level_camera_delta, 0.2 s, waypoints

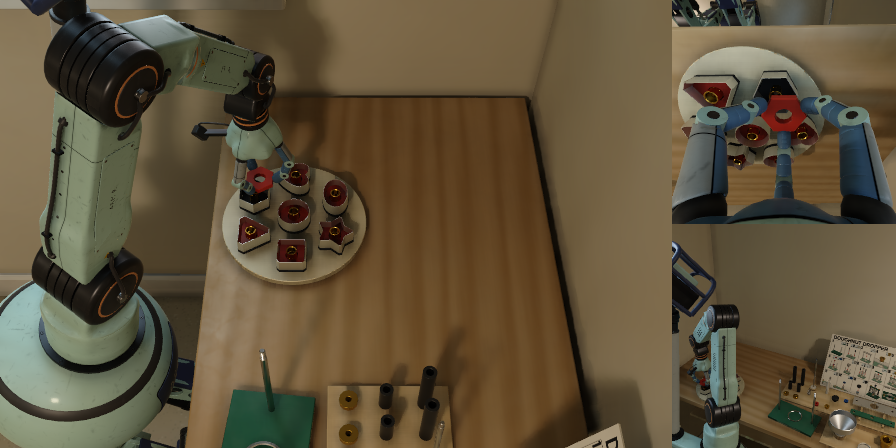R -139 1112 931, 2 100 1, 51 -2 86, 43, tips 0 -30 146, 26 15 146, -25 15 146. Base. Camera 1987, 0 80 60, 100 0 0

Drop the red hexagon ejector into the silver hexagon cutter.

R489506490499498501485t500504498i494497498m507496498 B500499500
